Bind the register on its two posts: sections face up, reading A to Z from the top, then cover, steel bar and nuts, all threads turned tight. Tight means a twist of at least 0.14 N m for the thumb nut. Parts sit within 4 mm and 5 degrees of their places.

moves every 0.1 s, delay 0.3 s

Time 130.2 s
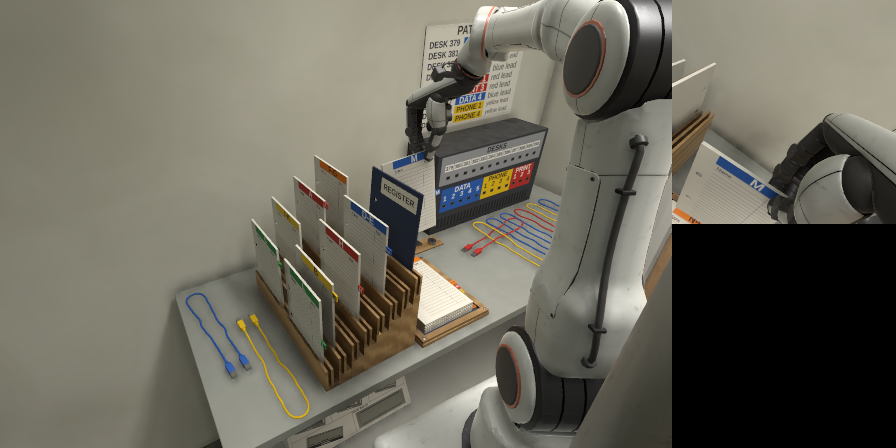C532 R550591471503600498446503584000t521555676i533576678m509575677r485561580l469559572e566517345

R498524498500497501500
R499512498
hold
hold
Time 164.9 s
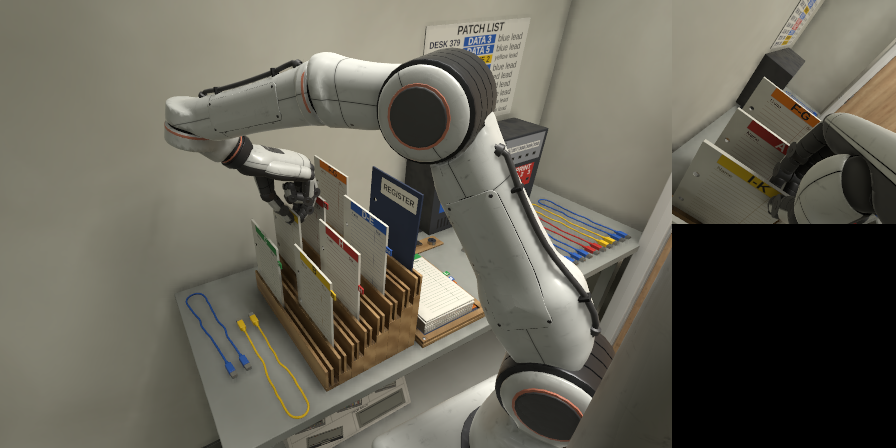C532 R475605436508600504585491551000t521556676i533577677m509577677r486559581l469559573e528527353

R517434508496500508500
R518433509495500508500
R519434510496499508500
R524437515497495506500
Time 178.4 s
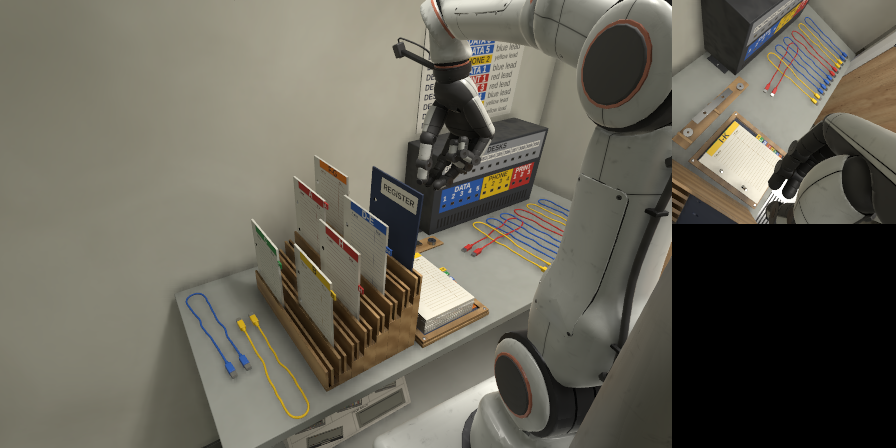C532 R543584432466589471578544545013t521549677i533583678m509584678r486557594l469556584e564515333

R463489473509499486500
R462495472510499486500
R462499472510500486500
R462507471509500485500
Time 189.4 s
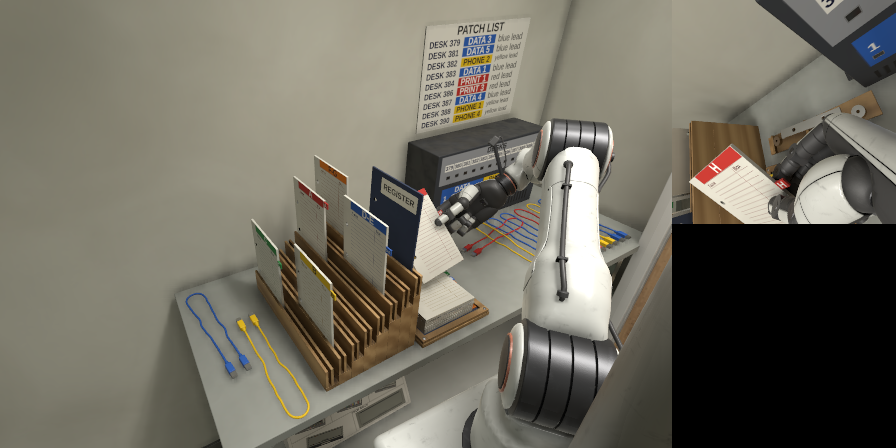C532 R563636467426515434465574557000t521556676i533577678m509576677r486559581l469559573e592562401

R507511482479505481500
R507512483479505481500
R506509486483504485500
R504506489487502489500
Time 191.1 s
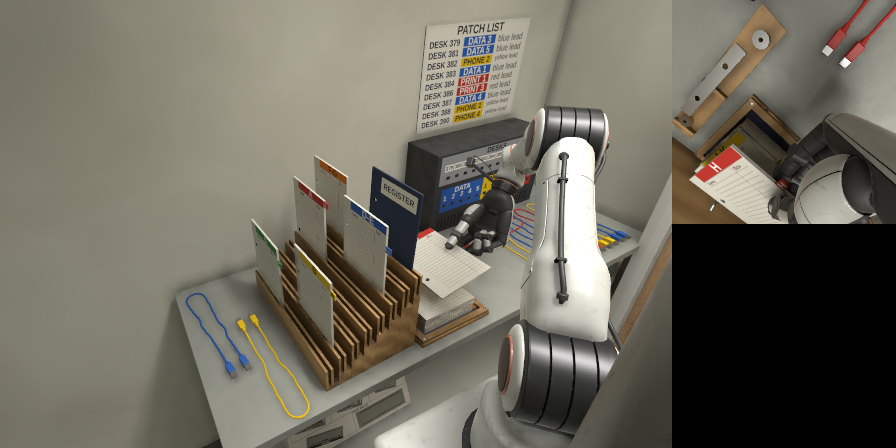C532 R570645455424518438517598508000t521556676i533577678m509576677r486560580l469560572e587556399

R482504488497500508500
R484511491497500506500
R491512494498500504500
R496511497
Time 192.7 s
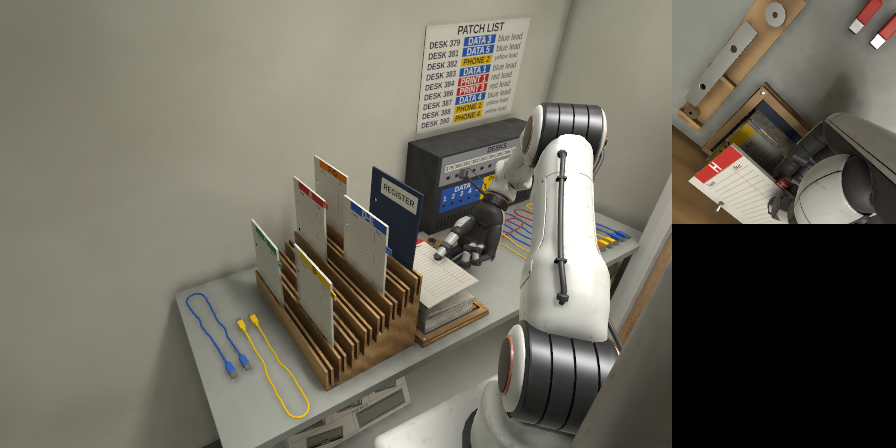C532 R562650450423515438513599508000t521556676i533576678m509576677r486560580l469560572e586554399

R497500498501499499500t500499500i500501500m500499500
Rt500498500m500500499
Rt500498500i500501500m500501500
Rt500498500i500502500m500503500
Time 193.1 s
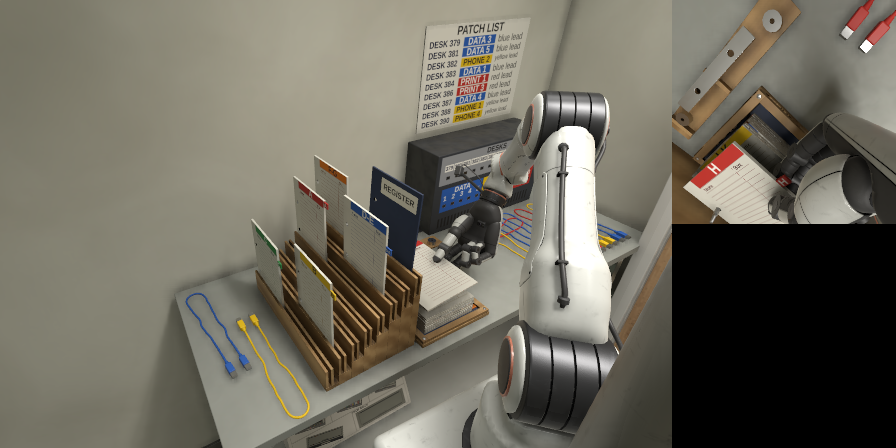C532 R562652450424524439521597512000t521556676i533578678m509577678r486560580l469560572e583549396

Rt500497500i500504500m500505500
Rm500506500
Rt500499500m500507501
hold
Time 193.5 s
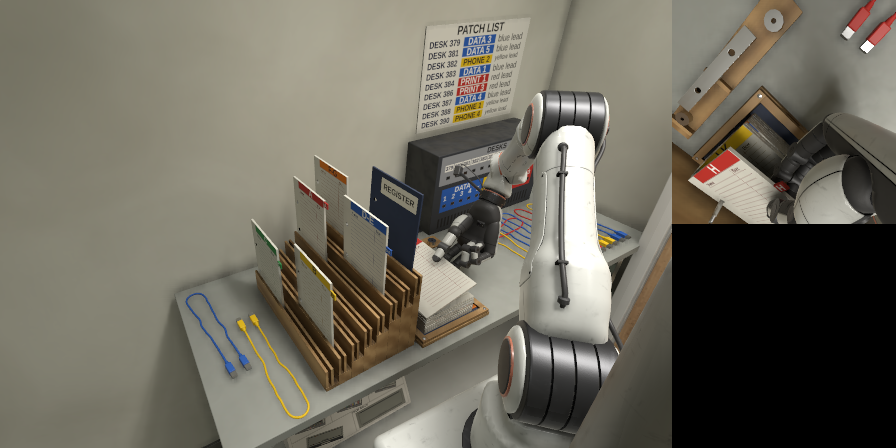C532 R561652450425525439521597513005t521552676i533579678m508577677r486560580l469560572e583549396

Rt500501500m501508503
hold
Rm501509503
R499501498500500501500r501500500l499500500
Rm501509503
Rm501510503
R500501499500500500500r499500500l501500500
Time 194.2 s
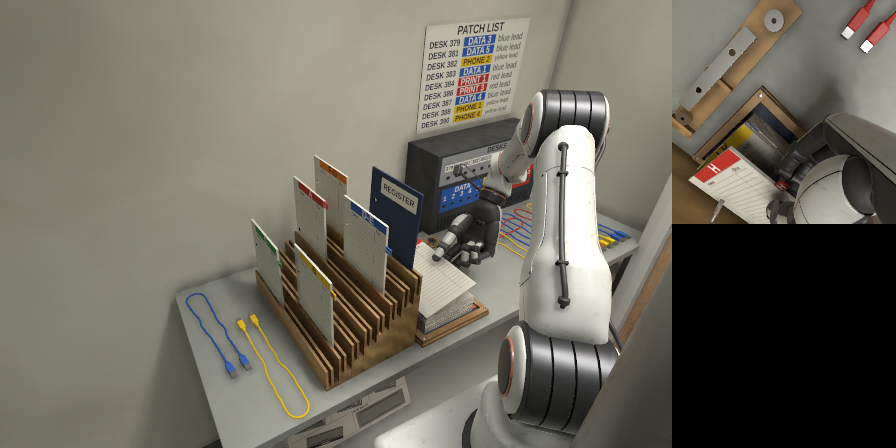C532 R561651449425525439522597513008t521551676i533582678m509578676r486560580l469560572e583549395

R504502501502500497500m500511504
R509504504504500492500
R514505506506500489500
R517504508507499489500
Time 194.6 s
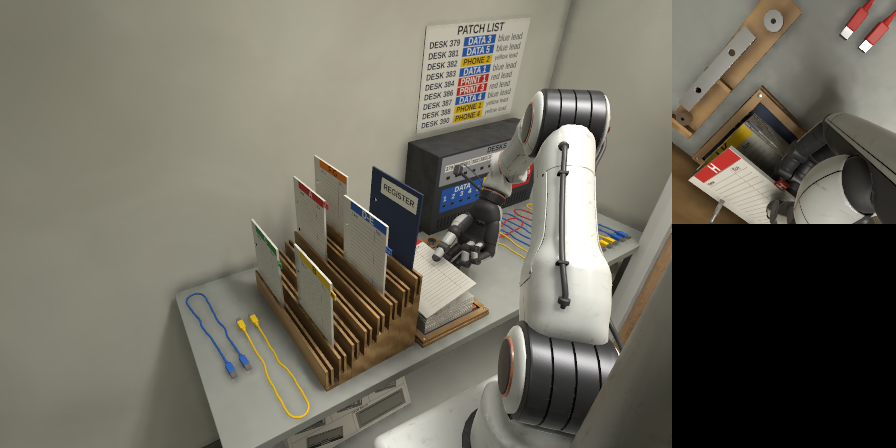C532 R561651449425526439522597513008t521551676i533582678m509579676r487560580l468560572e582548395

R521501510505499490500
R520495510504500492500m500498499
R514483507503500495500m500493498
R503471503503500496500m500494498r500499502l501498503
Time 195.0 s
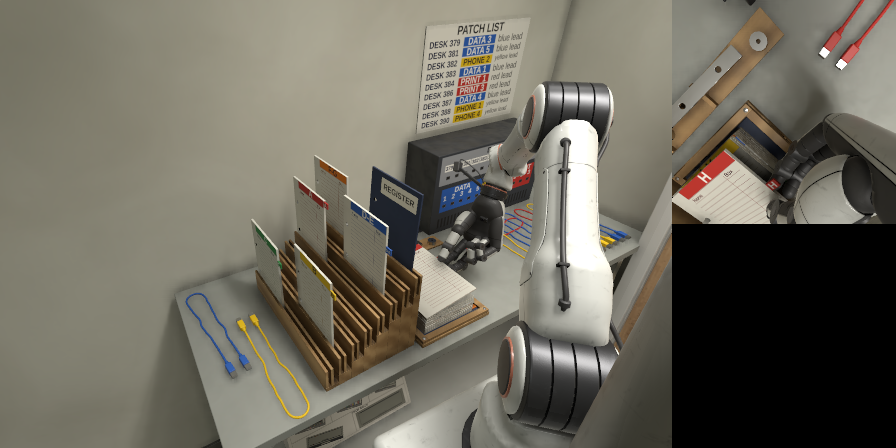C532 R567654453430541442535591521013t521551676i533583678m509588680r486560580l468560572e581545392

R486460499506500492500t500499500r500496505l501499504
R470454496509500488500r500498508l501498504
R459449494511501484500l501498508
R455449494512501483500r500500504
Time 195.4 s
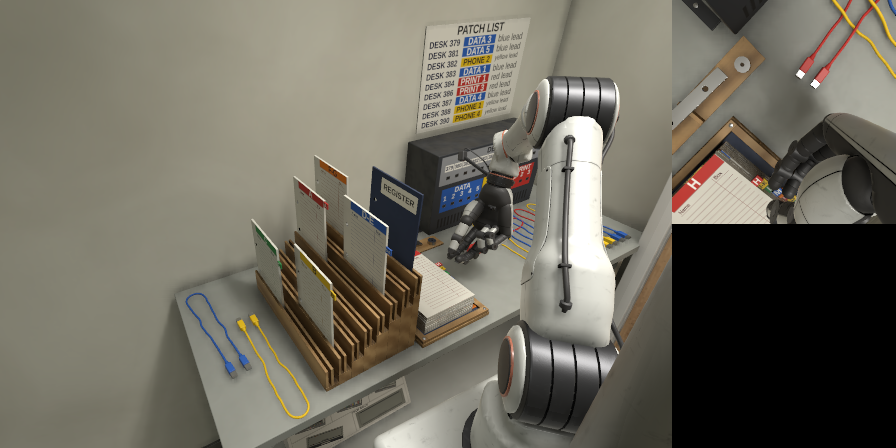C532 R573648457433550444543586526011t521551676i533583678m509583678r486560580l469559573e581542389

R453449494512500483500i500501500r500500503l501499506
R451449493512500482500r500500503
R450450493513501482500m500501500r500500503
R450450493513501482500r500500503
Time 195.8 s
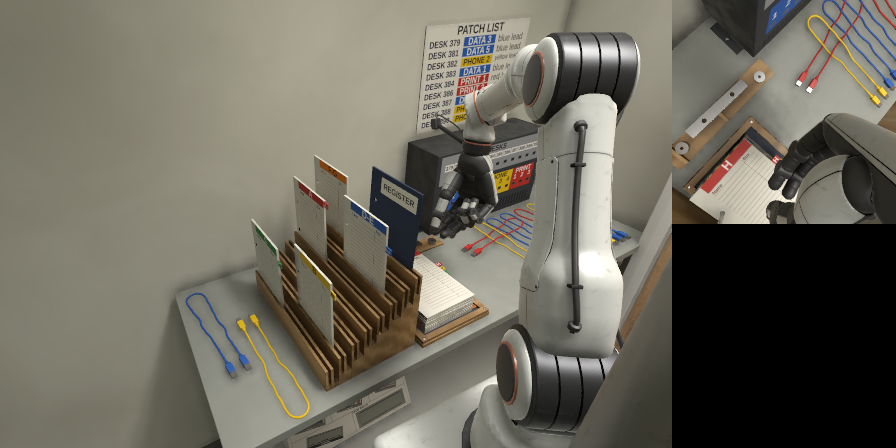C532 R555625455448574458563567539011t521550676i533582678m509583678r486557589l469556582e565523363

R449450493512500482500
R449451494512500482500
R449454494512501483500
R451458495511501483500
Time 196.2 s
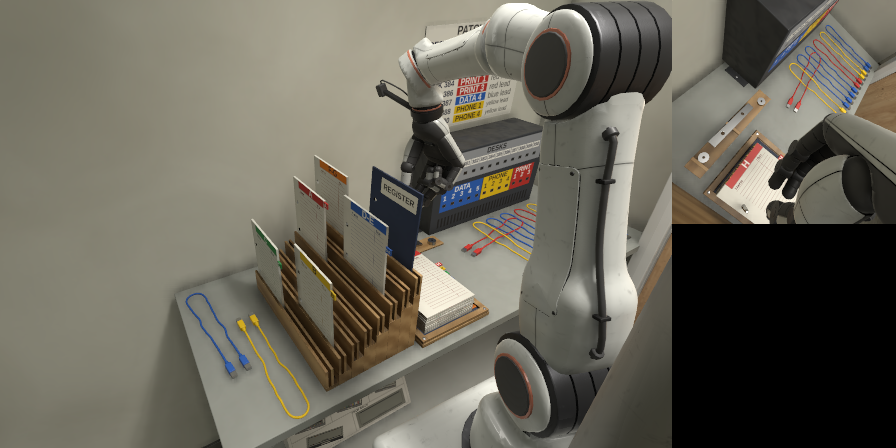C532 R538607453468591474577541548012t521550676i533583678m509583678r486557593l470556584e559518350

R452464496510500484500
R454471497509500486500
R463483498507500489500
R474496500504500493500
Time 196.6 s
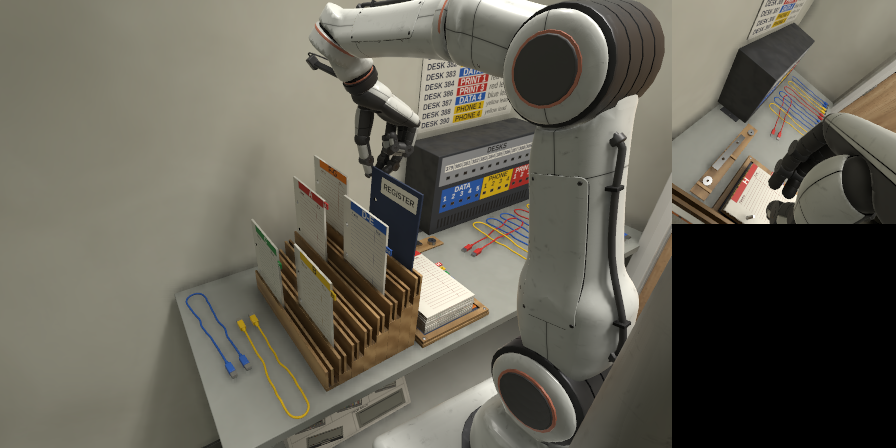C532 R517586451494600495585508552012t521550676i533583678m509584678r486557594l470556584e553518346

R487502501501500497500
hold
hold
R502500500500500501500
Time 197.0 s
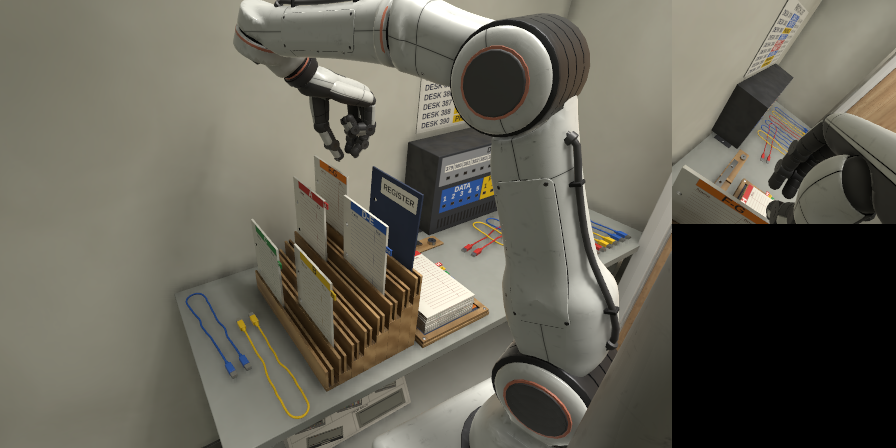C532 R501578450512599508584485552012t521550676i533583678m509584678r486557594l470556584e541522351

hold
hold
hold
hold
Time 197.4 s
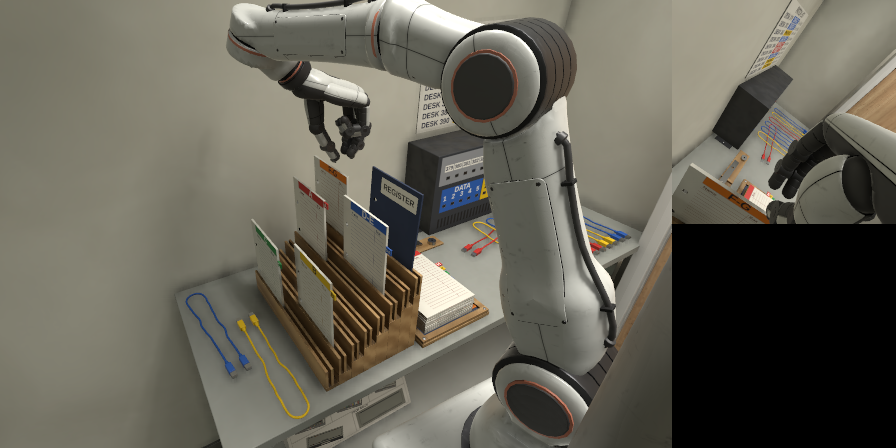C532 R500578450512599508584486552012t521550676i533583678m509584678r486557594l470556584e541522351

R502499499
R503499500
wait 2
R502501499
R502507499
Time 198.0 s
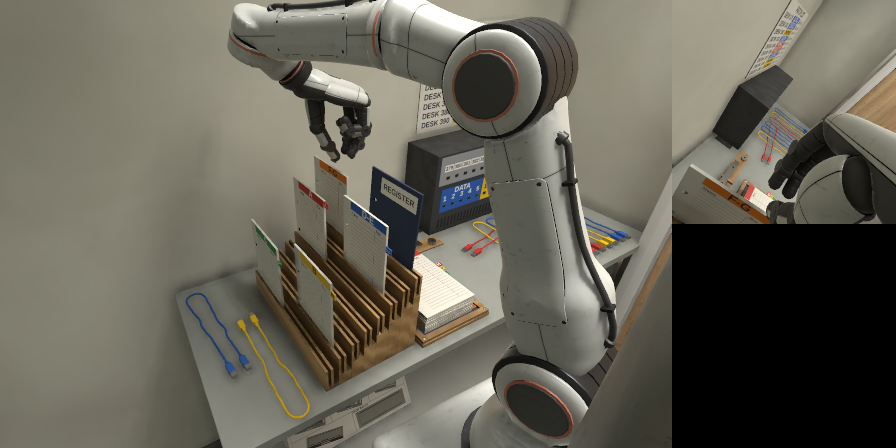C532 R501578451512599508584486552012t521550676i533583678m509584678r486557594l470556584e541522351

R501514499
R501519499500501500500
R501520499
R501518499
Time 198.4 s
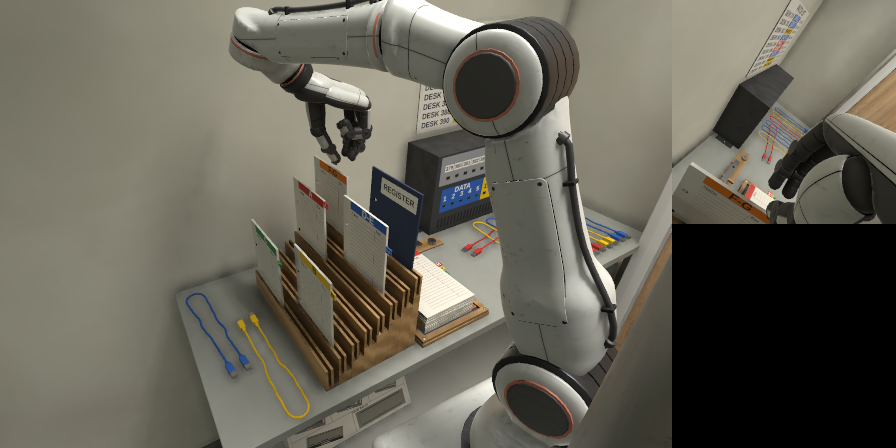C532 R501581451512599508585486552012t521550676i533583678m509584678r486557594l470556584e541522351

R501514499500500500500
R500511498
R500509498t501502500i500496500m500497500
R501505499t501504500i500494500m500495500
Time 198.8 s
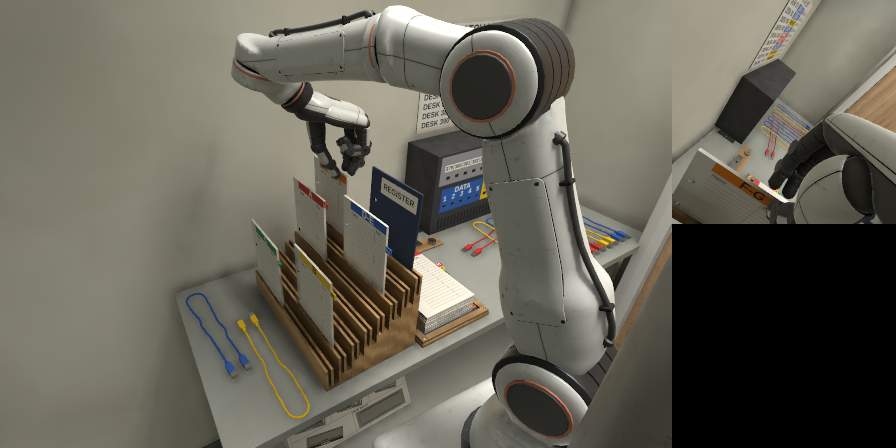C532 R501589451512599507585486551012t521550676i533583678m509584678r486557594l470556584e541522352

Rt500504500i500494499m500495500
Rt500504500i500494499m500495500
Rt500499500i500499500m500495500
Rt500501500m500500499
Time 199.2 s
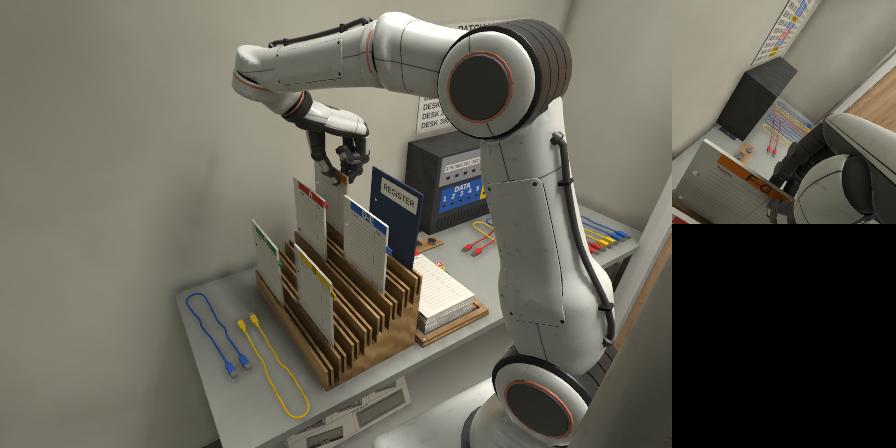C532 R500593450512599507585486551005t521553676i533579678m509580678r486557594l470556584e540522352

Rt501512496i499495498m500497497r500500498l500500498
Rt502523492i498490496m499492495r500500496l500500496
Rt503528489i497487494m499488494r500500496l501500496
Rr500500496l501501496
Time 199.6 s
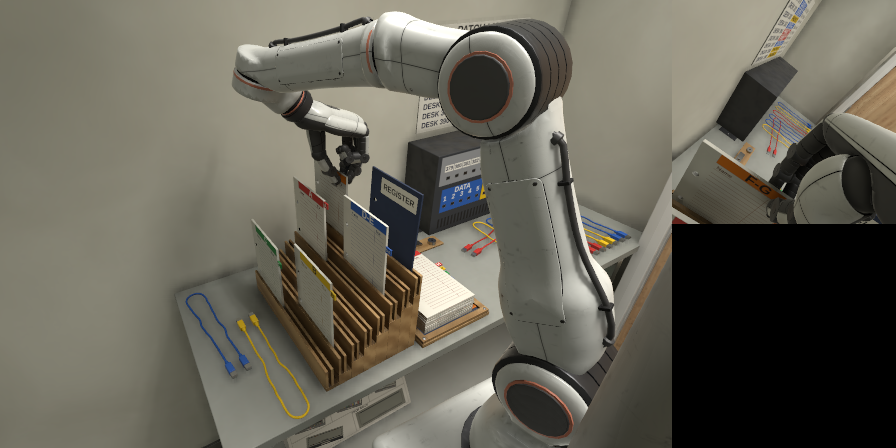C532 R500593450512599507585486551002t522554677i533577678m509577677r486557593l470556584e540522352

Ri497487495r500500496l501501496
Rm499488495r500501496
Rr500501496l500501497
R502498499499500501500m499488494r499501496l500501497
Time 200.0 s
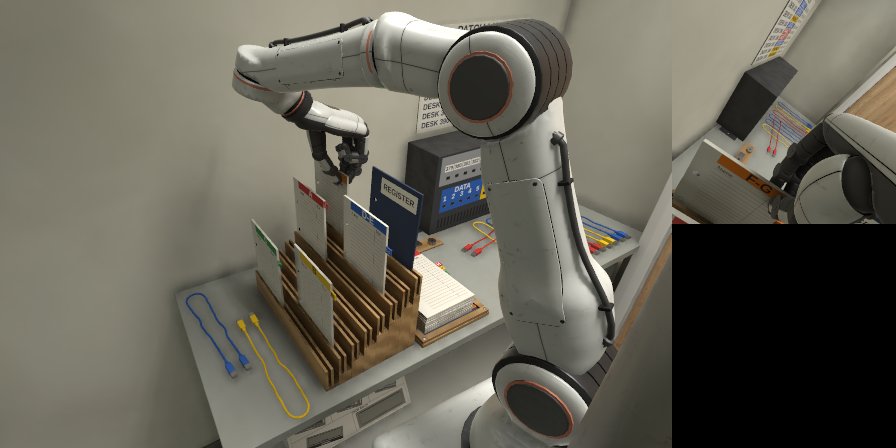C532 R500593450512599507585486551000t521556676i533576677m509577677r486557588l470556579e540522352

R503493500498500504500
R504485501496500507500r499501497l500501497
R505472501497500506500
R505462502498500504500r500502498l500501498
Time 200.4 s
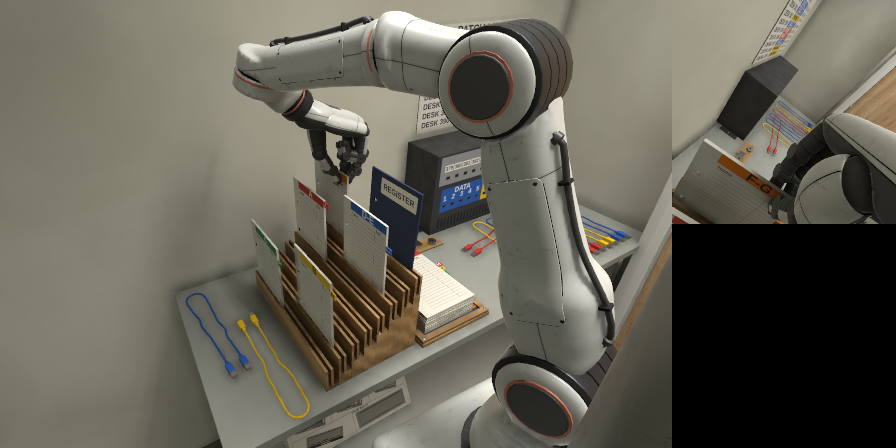C532 R501592450511599506585487551000t521556676i533576678m509576677r486558583l470558575e540522352

R509454505498499504500
R515451509497497505500
R523453518498489504500m499489495r499502499
R528457527499481502500
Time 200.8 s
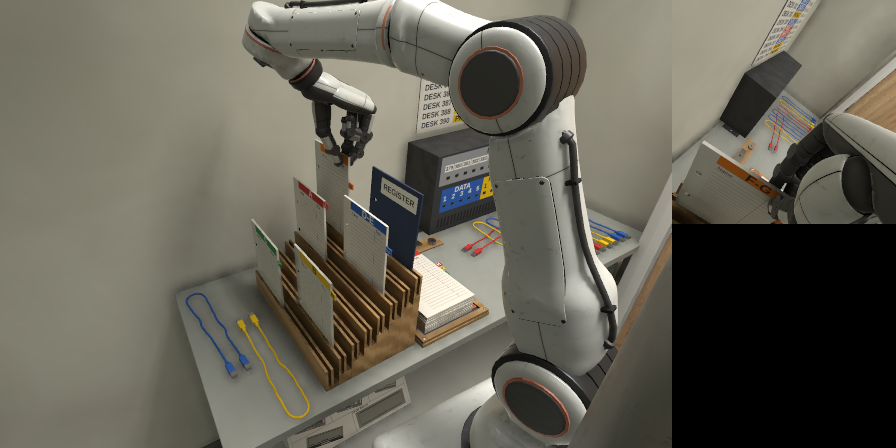C532 R502579451503600501586496552000t521556676i533576678m509576677r486559580l469559572e543521352

R531464531501475501500
R532471532503472500500
R536478530503471499500
R539485526502471500500
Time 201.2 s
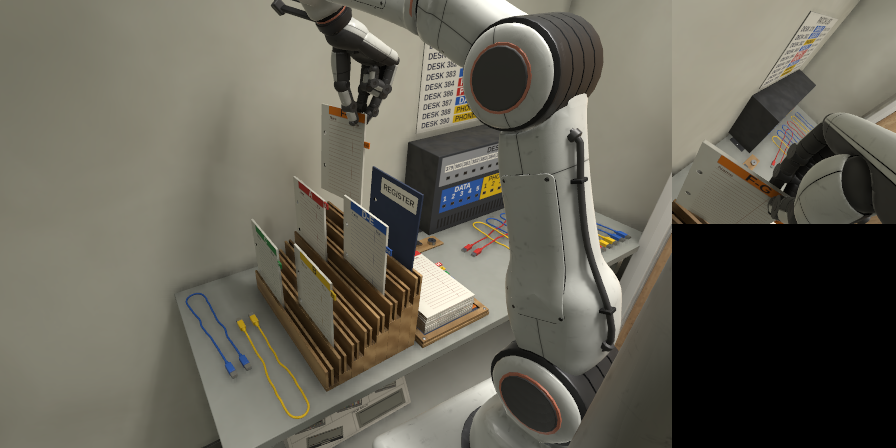C532 R511560461499600497573502568000t521556676i533576678m508576677r485561579l469559572e547521353

R544496520501471501500
R550505514500471501500
R548517508499473502500
R542527503498473502500
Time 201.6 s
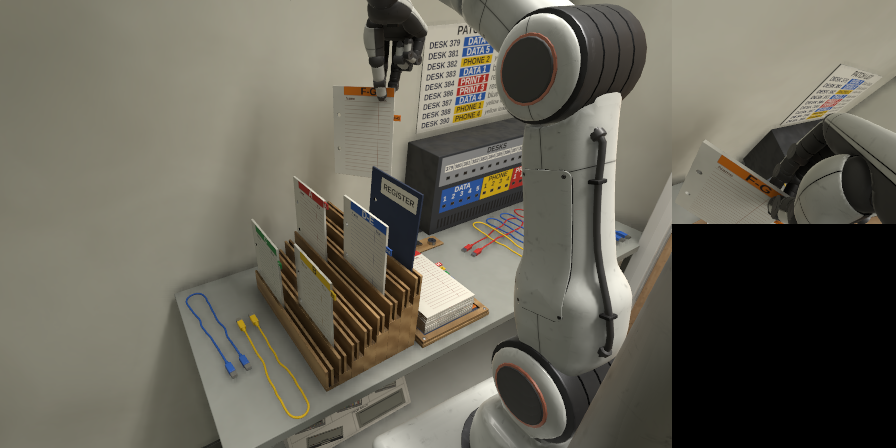C532 R526552474501600497537502593000t521556676i533576678m508576677r485561579l469559572e554519352

R530539499499472502500
R519547497500471502500
R508553495501472501500
R502557495502472501500
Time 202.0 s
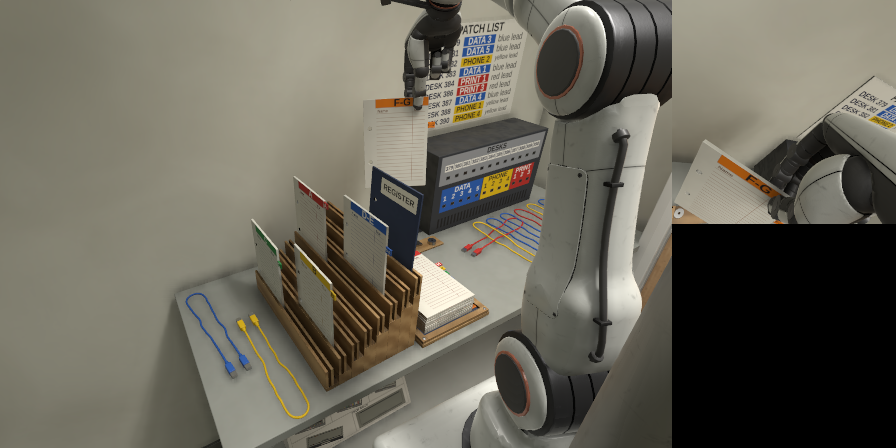C532 R547564477502600494488507599000t521556676i533576678m508576677r485561579l469559572e563518348

R498558495502473502500
R496556494501476502500
R496551495501481501500
R497543496500487501500
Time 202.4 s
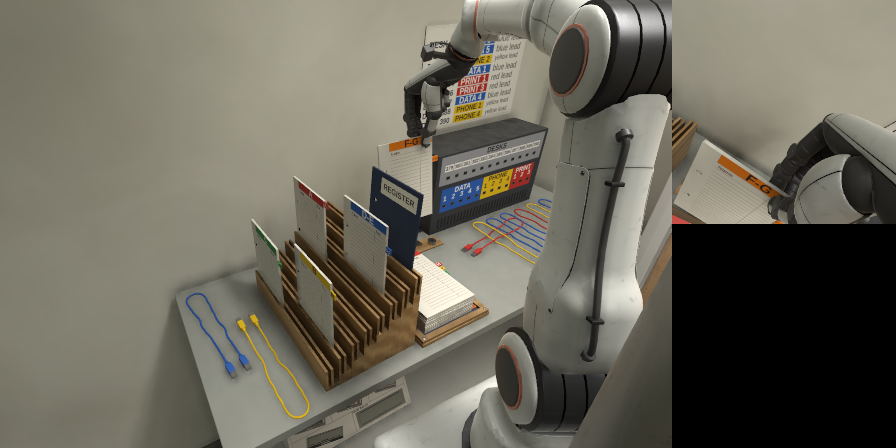C532 R549584476503600496452505588000t521556676i533576678m508576677r485561579l469559572e565518349

R499533497500493501500
R500523498500497501500
R500512498
R500503498
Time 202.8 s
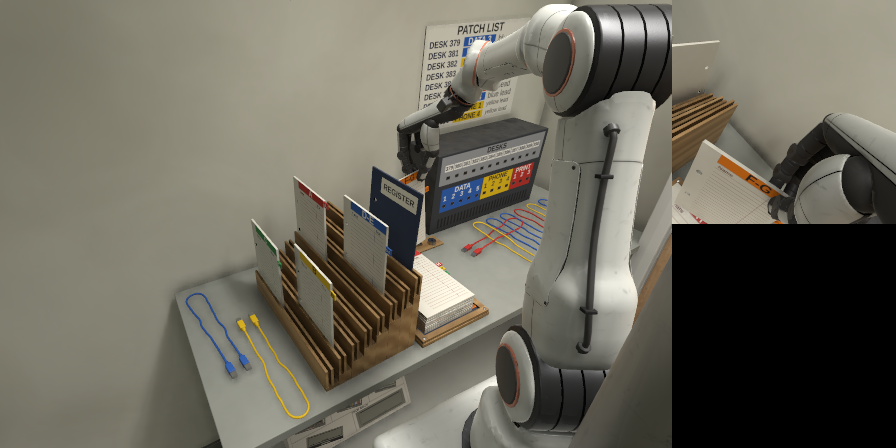C532 R548607475504600498431504572000t521556676i533576678m508576677r485561579l469559572e566520355

hold
hold
R500501499t502520492i498490496m500492496
R500502499499500501500t500507498i499497499m500497499
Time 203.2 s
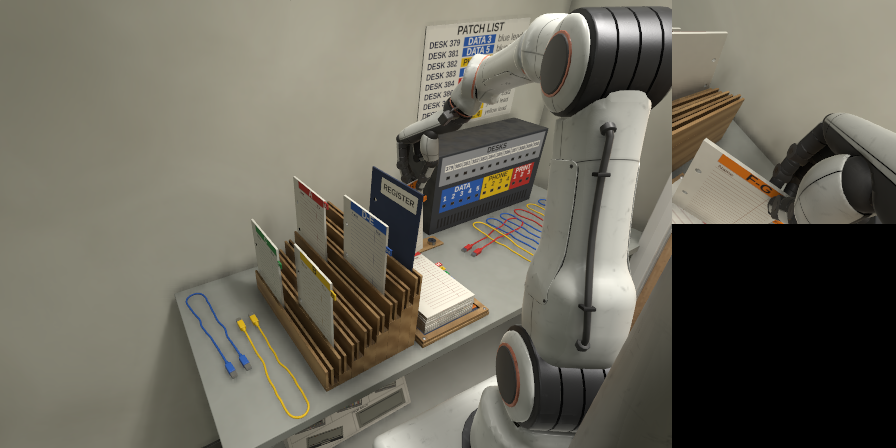C532 R548610475503600498430503571000t521556676i533576678m508576677r485561579l469559572e567520356

R501504500495501505500t500499500i500501500m500501500
R504506501489502510500t500499500i500502500
R506510503483502515500t500499500i500502500m500502500
R507512504480503519500t500498500i500502500m500502500
R508514504478503521500t500497500i500503500m500503500
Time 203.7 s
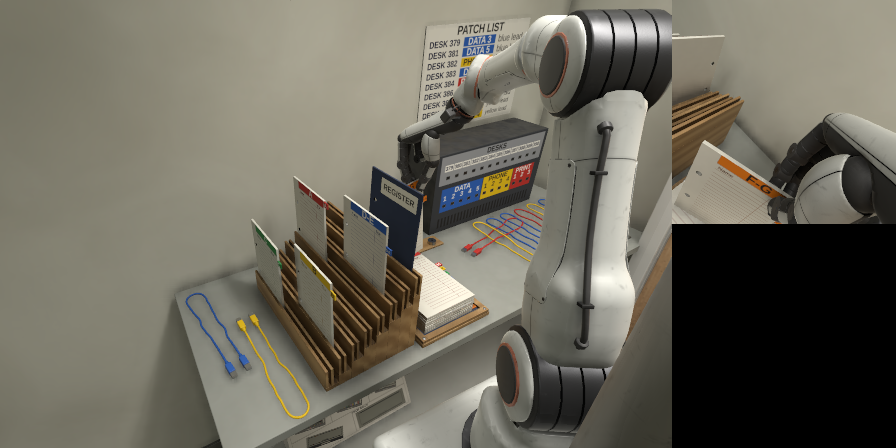C532 R548610475498600493431504572002t521554676i533577678m509578677r485561579l469559572e567521358

R508515503477503522500i500503500r500500501l500500501
R507517503478503522500i500503500m500502500r500498506l501498505
R506519502479503522500m500502500r501498506l500499504
R506522502478503522500r501498506l500500504
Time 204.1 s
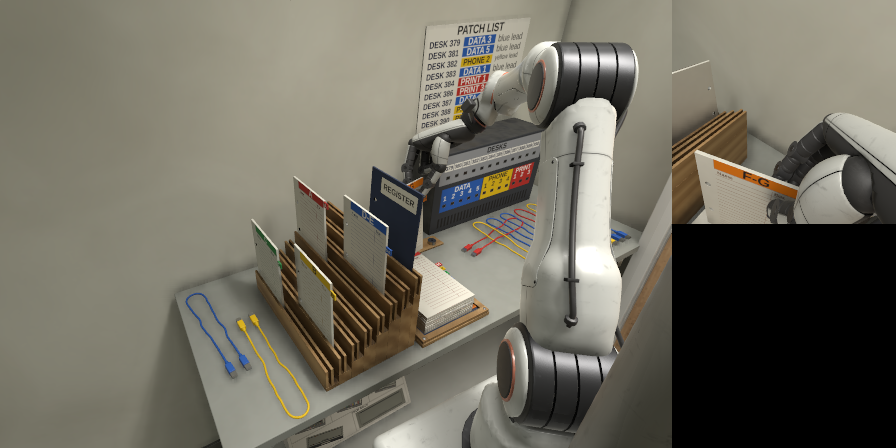C532 R549615475471588463432508573008t521551676i533580678m509580677r485561579l469559572e574530377

R506523501478503522500l500500502
R506525500479503522500r499499503l501500502
R505525499480503522500t500502500i500498500m500498500r499499507l502497507
R503522499483502518500t500504500i500495500m500496500r500499506
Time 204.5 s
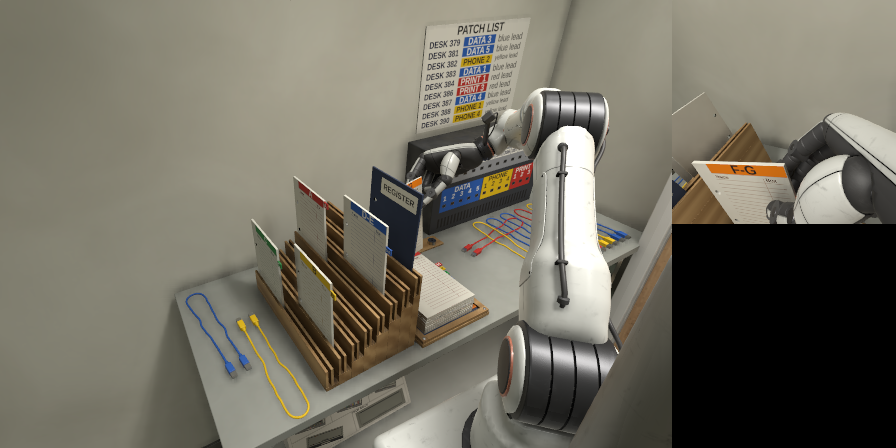C532 R550622476446559440432510572011t521550676i533583678m509583677r486558587l468558577e583549396

R502516499487502513500t500504500
R501507499493501507500t500504500i500495500m500496500l500500501
Rt500504500i500495500m500496500
Rt501500500i500499500m500501500
